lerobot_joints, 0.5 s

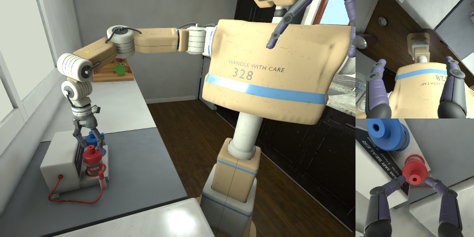R joints 89 53 -113 59 -69 11 -4, 412 -531 161, 0 0 -100, -21 98 0, 41, tips 0 -28 146, 0 30 146. L joints 170 -1 -125 91 -46 79 -80, 276 72 579, 0 0 -100, 0 -100 0, 126, tips 0 75 146, 0 -74 147. Torso joints 714. Base. Camera 759 2 609, -79 -37 -48, -45 89 6
{"right_j1.pos": 89.4, "right_j2.pos": 53.2, "right_j3.pos": -112.7, "right_j4.pos": 58.8, "right_j5.pos": -69.4, "right_j6.pos": 11.1, "right_j7.pos": -4.2, "right_grip.pos": 33, "right_thumb_x.pos": 0.0, "right_thumb_y.pos": -28.3, "right_thumb_z.pos": 145.8, "right_index_x.pos": 0.0, "right_index_y.pos": 29.6, "right_index_z.pos": 146.3, "left_j1.pos": 169.7, "left_j2.pos": -1.1, "left_j3.pos": -124.5, "left_j4.pos": 90.9, "left_j5.pos": -45.7, "left_j6.pos": 79.0, "left_j7.pos": -80.1, "left_grip.pos": 100, "left_thumb_x.pos": 0.0, "left_thumb_y.pos": 74.6, "left_thumb_z.pos": 146.0, "left_index_x.pos": 0.0, "left_index_y.pos": -74.0, "left_index_z.pos": 146.6, "t1.pos": 714.2, "forward.pos": 0.0, "left.pos": 0.0, "turn_left.pos": 0.0}

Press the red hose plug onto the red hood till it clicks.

{"right_j1.pos": 89.9, "right_j2.pos": 46.5, "right_j3.pos": -113.2, "right_j4.pos": 61.0, "right_j5.pos": -69.4, "right_j6.pos": 11.0, "right_j7.pos": -14.2, "right_grip.pos": 31, "right_thumb_x.pos": 0.0, "right_thumb_y.pos": -28.1, "right_thumb_z.pos": 145.6, "right_index_x.pos": 0.0, "right_index_y.pos": 27.3, "right_index_z.pos": 147.1, "left_j1.pos": 169.6, "left_j2.pos": -1.2, "left_j3.pos": -124.6, "left_j4.pos": 90.8, "left_j5.pos": -45.7, "left_j6.pos": 79.0, "left_j7.pos": -80.1, "left_grip.pos": 100, "left_thumb_x.pos": 0.0, "left_thumb_y.pos": 74.6, "left_thumb_z.pos": 146.0, "left_index_x.pos": 0.0, "left_index_y.pos": -74.0, "left_index_z.pos": 146.6, "t1.pos": 714.2, "forward.pos": 0.0, "left.pos": 0.0, "turn_left.pos": 0.0}
